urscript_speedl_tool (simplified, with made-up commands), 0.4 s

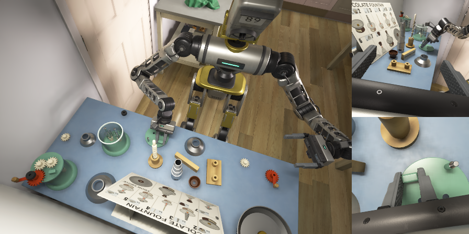R -43 894 398, -13 86 -49, -96 0 27, 25. L 478 691 279, -100 7 0, 1 8 100, 110. Base. Camera 926, 3 85 52, 100 -4 0

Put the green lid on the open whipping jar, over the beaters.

right: speedl(in_tool([0.072, 0.015, -0.093, 0.04, 0.00, -0.07]), a=5)
right: rq_move(253)
left: speedl(in_tool([0.000, 0.000, 0.000, 0.00, 0.00, 0.00]), a=5)
left: rq_move(0)
set_base([0.000, 0.000, 0.000])
